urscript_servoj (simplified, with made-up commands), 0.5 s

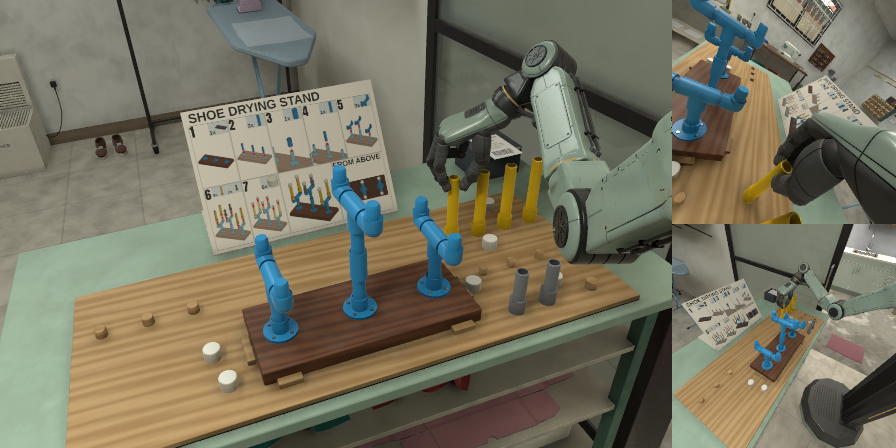R joints 32 37 78 44 -104 -68, 665 -189 150, 5 7 -100, 61 79 9, 12, tips 20 40 148, 31 71 150, 8 71 149, -13 48 76. Torso joints 685. Base. Camera -80 436 695, 75 -37 -55, -47 -88 -6
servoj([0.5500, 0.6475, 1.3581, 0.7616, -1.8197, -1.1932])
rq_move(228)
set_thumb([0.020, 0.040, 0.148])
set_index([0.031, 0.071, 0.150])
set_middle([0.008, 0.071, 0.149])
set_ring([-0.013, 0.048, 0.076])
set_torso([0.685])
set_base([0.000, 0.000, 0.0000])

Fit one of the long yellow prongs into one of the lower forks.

servoj([0.5502, 0.6668, 1.3858, 0.7708, -1.8526, -1.1604])
rq_move(255)
set_thumb([0.022, 0.061, 0.141])
set_index([0.029, 0.061, 0.146])
set_middle([0.007, 0.062, 0.145])
set_ring([-0.013, 0.049, 0.070])
set_base([0.000, 0.000, 0.0002])
